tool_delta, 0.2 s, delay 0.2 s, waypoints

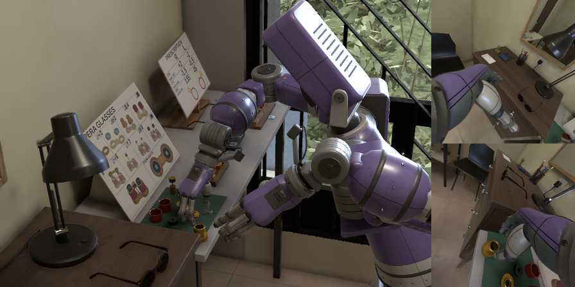R -75 1088 1607, 0 100 0, -63 0 -78, 41, tips 15 18 125, 24 75 125, 7 75 125, -10 40 66. L 32 786 1180, -39 67 63, 72 -20 66, 96, tips 15 12 123, 21 -106 124, 4 -106 125, -13 -107 122. Base. Camera 1169, -1 48 88, 100 2 0

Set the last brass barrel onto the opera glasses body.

R501500512500500500501t499500500i500500501m500500500r500501499 B500500500
